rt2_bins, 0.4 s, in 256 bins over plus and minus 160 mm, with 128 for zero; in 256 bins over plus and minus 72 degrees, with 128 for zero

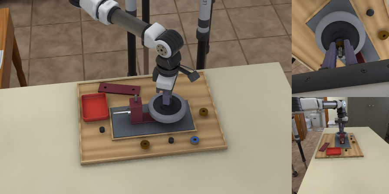R 722 111 109, 1 0 -100, 100 -5 1, 18. Base. Camera 1763 281 1227, -67 -15 -73, -21 98 -1

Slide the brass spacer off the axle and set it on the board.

0 128 128 160 128 128 128 255 128 128 128
